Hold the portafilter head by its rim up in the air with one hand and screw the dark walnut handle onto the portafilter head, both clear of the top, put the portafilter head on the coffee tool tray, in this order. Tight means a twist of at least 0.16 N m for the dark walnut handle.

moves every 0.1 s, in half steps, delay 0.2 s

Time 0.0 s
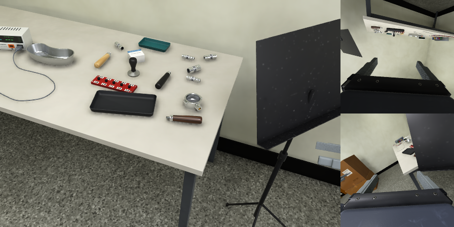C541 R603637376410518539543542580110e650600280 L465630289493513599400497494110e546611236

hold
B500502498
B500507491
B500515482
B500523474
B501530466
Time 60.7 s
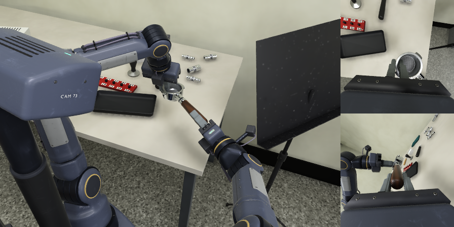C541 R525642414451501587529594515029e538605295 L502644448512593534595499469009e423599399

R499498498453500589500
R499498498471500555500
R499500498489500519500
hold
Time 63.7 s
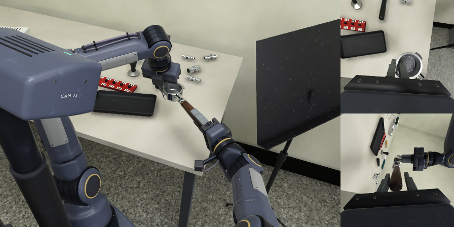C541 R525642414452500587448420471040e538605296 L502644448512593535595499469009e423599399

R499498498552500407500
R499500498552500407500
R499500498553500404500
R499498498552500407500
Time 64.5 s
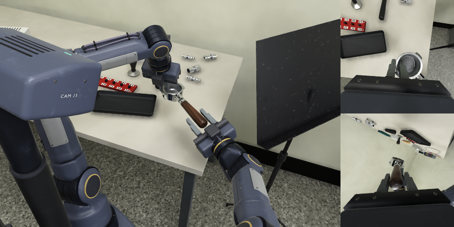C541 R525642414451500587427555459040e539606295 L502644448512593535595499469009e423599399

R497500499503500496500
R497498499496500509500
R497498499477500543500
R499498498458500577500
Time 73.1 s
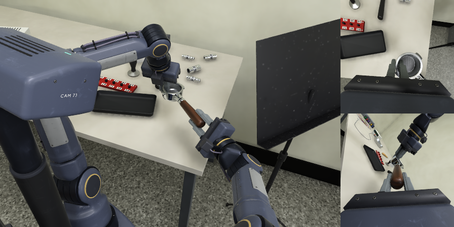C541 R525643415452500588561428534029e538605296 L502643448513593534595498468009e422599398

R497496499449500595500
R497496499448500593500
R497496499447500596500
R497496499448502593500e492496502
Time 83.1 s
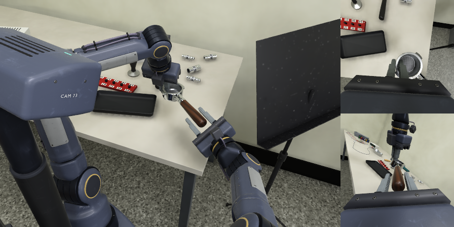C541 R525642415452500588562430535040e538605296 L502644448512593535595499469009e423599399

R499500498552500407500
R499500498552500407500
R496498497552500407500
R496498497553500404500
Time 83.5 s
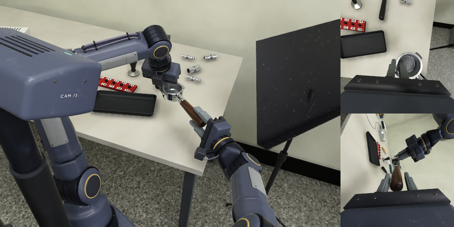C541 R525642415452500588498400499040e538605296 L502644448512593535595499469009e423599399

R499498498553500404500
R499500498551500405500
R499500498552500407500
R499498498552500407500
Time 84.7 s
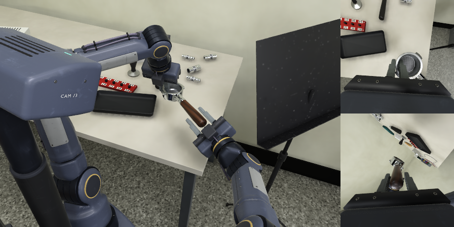C541 R525642415451500587433563462040e539606296 L502644448512593535595499469009e423599399

R497498499478500540500
R497498499459500574500
R497498499451500589500
R497500499451500589500e494496505
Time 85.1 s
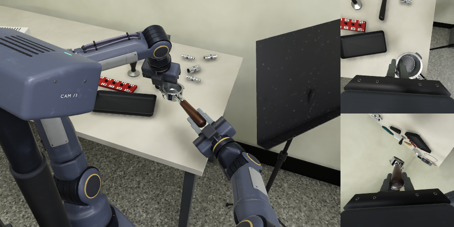C541 R525642415451500587421543456029e539606296 L502644448512593535595500469009e423599399

R497500499449500590500
R497498499449500590500
R497498499450500592500
R497498499451500589500
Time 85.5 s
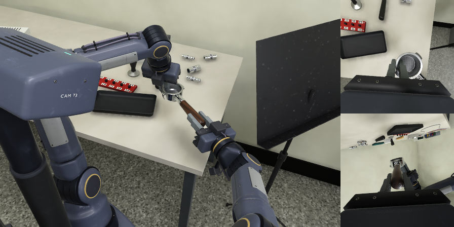C541 R525642415452500588421457457029e538605296 L502644448512593535595500468009e423599399

R495498498451500589500
R495498498451500589500
R496498500450500592500
R496496500450500592500
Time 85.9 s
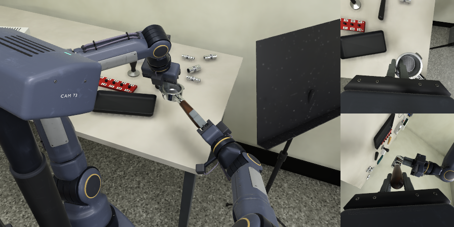C541 R525642415452500588463409480029e538605296 L502644448512593534595499468009e422599399

R496496500450500592500
R495496498451500589500
R496496500450500592500
R496496500450500592500
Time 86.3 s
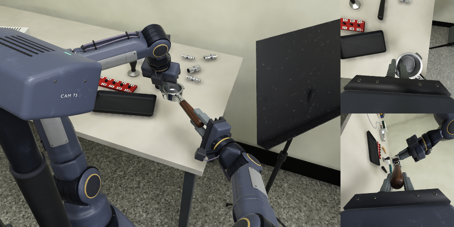C541 R525643415452500588531406517029e538605296 L502644448513593534595499468009e422599398

R496496500450500592500
R496496500451500589500
R496496500450500592500
R496496500453500586500
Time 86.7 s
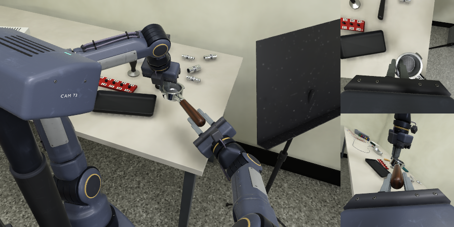C541 R525643415451500587580459544029e538606296 L502643448513593534595498468009e422599398

R496494500472500552500
R497494499491500518500
hold
hold
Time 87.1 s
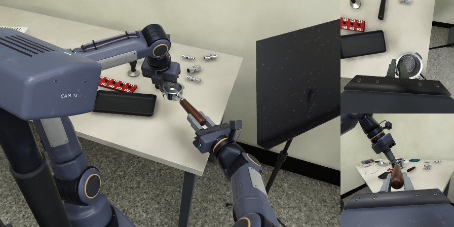C541 R525643415451500587586515548029e538606297 L502643448513593534595498469009e422599399

R496496500490500516500
R496496500481500534500
R497496499478502540500
R497496499478500540500
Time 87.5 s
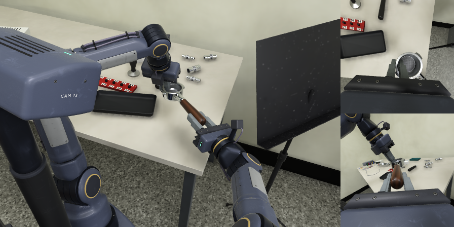C541 R525643415451500587584526547029e538606297 L502643448513593534595498469009e422599399

R497496499478500540500
R497496499478502540500
R497496499478502540500
R497496499479500542500
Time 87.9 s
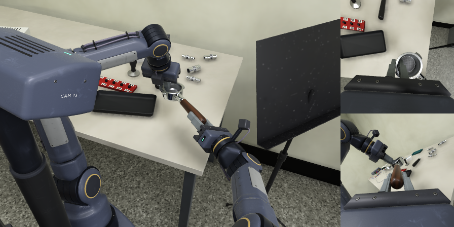C541 R525643415451500587572557540029e538605296 L502644448513593534595498469009e423599399

R498496501479500542500
R498496501478500540500
R497496499478500540500
R499498498478502540500
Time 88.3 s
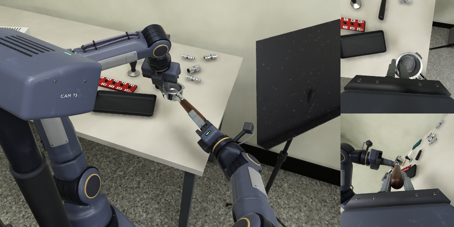C541 R525642415451500587549583527029e538605296 L502644448512593534595499469009e423599399

R499498498478502540500
R500498500479500542500
R500498500479500542500
R499498498478502540500
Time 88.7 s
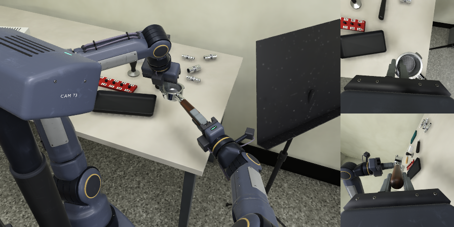C541 R525642415451500587516598509029e538605296 L502644448512593535595499469009e423599399

R499496498478502540500
R499498498478500540500
R500498500479500542500
R499498498504500494500
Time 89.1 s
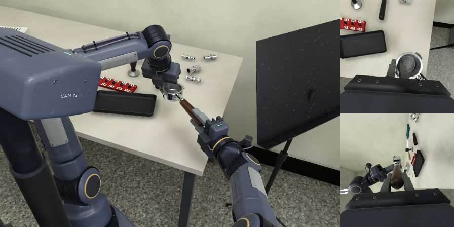C541 R525642415451500587489599493029e538605296 L502644448512593534595499469009e423599399

hold
hold
hold
L497498499498500501500
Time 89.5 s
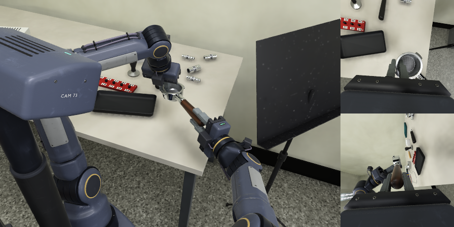C541 R525642415451500587488599493029e538605296 L502644448513593535595499469009e422599398

R499498498500500500500
R499498498493500513500 L498496496
R499498498487500524500
R499498498489500519500
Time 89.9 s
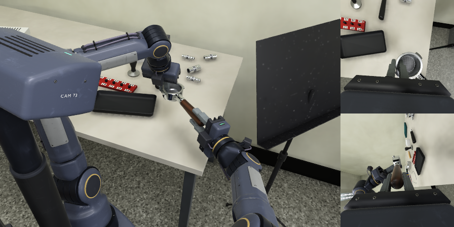C541 R524642415451501587484598490029e538605296 L502644448511593534595499470009e423599399

hold
R499498498499500503500 L499496498
hold
R499500498501500502521
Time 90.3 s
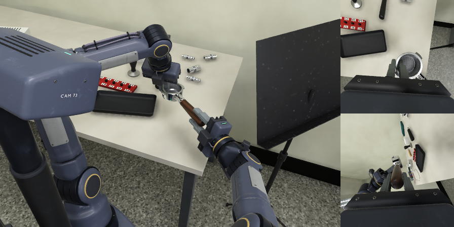C541 R525642415451501587477596486029e538605296 L502644448511593534595500470009e423599399

L499496498503502496500
hold
hold
hold
hold
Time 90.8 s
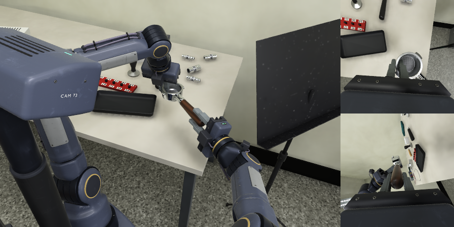C541 R524642415451500587476596486033e538605297 L502644448512593535595499469009e422599398

R500498496
R508498480
R518498460 L501496497497498499500
R531496437501500497500
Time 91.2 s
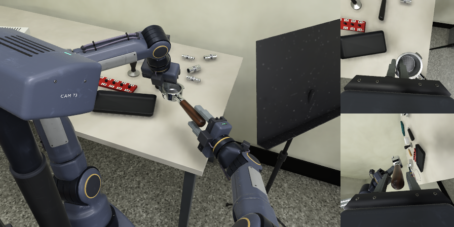C541 R525642415451500587476596486050e538605295 L502644448512593535595499469009e422599398

R540488424503500492500 L499496498500500500500
R538466423509500482500 L498496496
R530446431515500472500 L496498497
R526434440520500468500 L482502504499496498500
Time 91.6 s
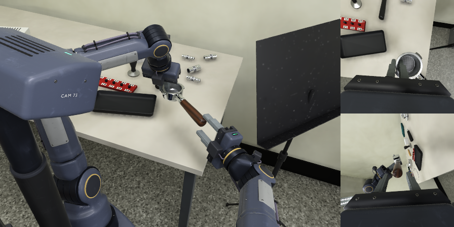C541 R532640401451501587480597488050e532603284 L502644448511593535595500469009e423599399

R522432446520498468500 L464506513499488498500
R518432451518498469500 L443512524499482498500
R519432453516500470500 L427518532499476498500
R513442460513500478500 L417520535500470500500
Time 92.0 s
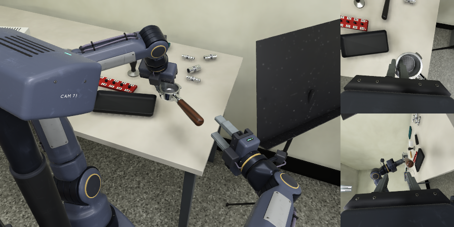C541 R538626388451500587503600502050e523600276 L496645450510593535597499475009e421598393

R510456470508500485500 L413522537500466500500
R504478485505500493500 L419522534499466498500
L420522533499466498500
L420524533502466499500
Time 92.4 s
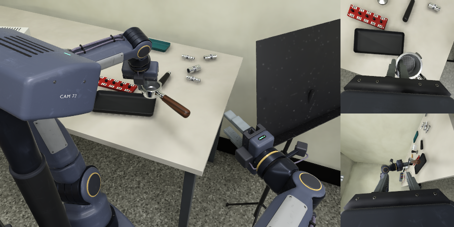C541 R541615381452501588519598509050e518600272 L479651458501593536600499498009e419597384

L421526530502466499500
L421526530500466500500
L424528531500466500500
R499498498 L422534532500466500500
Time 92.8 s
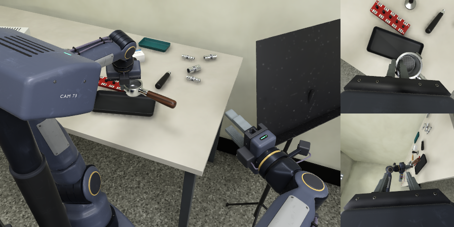C541 R541615381452500587519598510050e518600272 L459658467491593535596499527009e420597382

L422540532501466497500
L426550530501468497500
L435556526502472499500
L460546513500480500500
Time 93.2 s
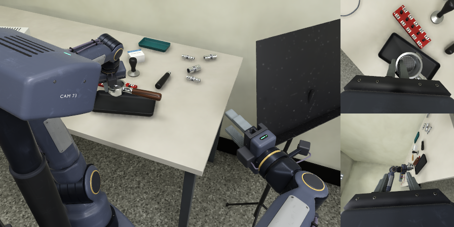C541 R541615381452500587519598510050e518600272 L444666473483593532587499548009e422597385

L484530504500490500500
L496514500502496499500
hold
hold
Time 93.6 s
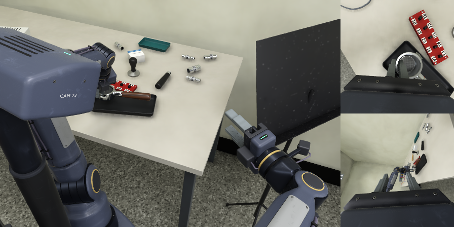C541 R541615381452500587519598510050e518600272 L437676476478593529580500559009e423597390

hold
hold
L501498497
L503504496500498500500
L503508496498496501500
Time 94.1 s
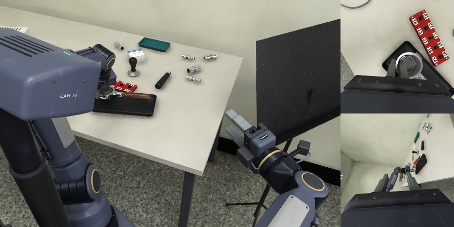C541 R541615381452500587519598510050e518600272 L437676476479593530580499559009e423597389

L503508496
L501506497499498498500
L501506497
L499508498
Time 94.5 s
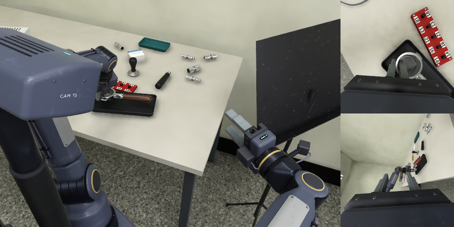C541 R541615381452500587519598510050e518600272 L437679476477593528579501561009e423597391

L499508498
L499508498
L499506498
L499506498
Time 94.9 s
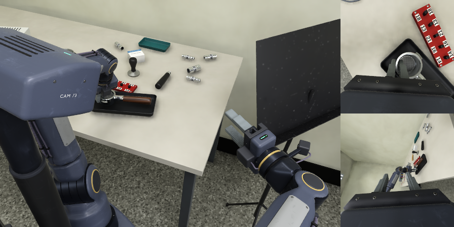C541 R541615381452500587519598510050e518600272 L437681476477593528579501561009e423598392

L501508497
L501508497
L500506500
L499508498
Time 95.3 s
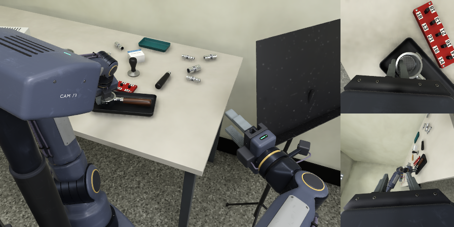C541 R541615381452500587519598510050e518600272 L437683476477593528579501561009e423598393

L499496498
hold
hold
hold
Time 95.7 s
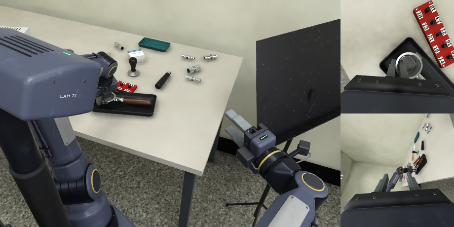C541 R541615381452500587519598510050e518600272 L437683476477593528579501561009e423598393

hold
hold
L499498498500500500510
L499498498500500500509
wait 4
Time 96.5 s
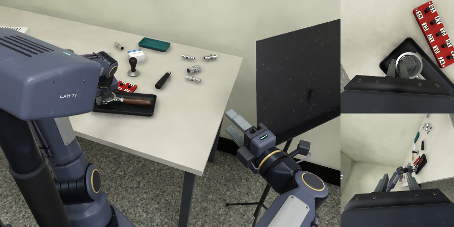C541 R541615381452500587519598510050e518600272 L437683476477593528579501561018e423598393

L501492497
L505478493
L507458487
L510432484
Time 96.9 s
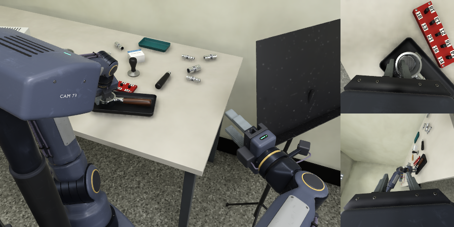C541 R541615381452500587519598510050e518600272 L438681476477593528579501561018e423598392

L512414483
L513410485
L509424487
L504442491
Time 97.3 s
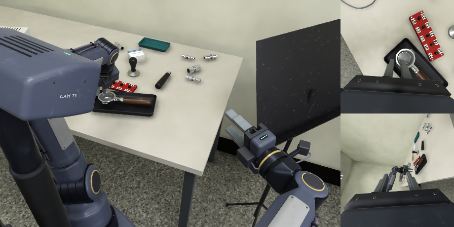C541 R541615381452500587519598510050e518600272 L441662472477593528579501561018e422597386

L502462495
L501484497
hold
hold
